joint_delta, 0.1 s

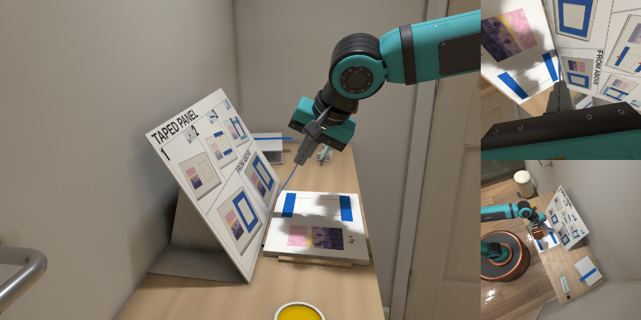R joints -30 -16 117 -21 52 95, 554 216 152, 54 -1 -84, 69 57 44, 0. Camera 94 714 409, 75 -56 -36, -61 -79 -6

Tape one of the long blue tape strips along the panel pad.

R506479533500488498501
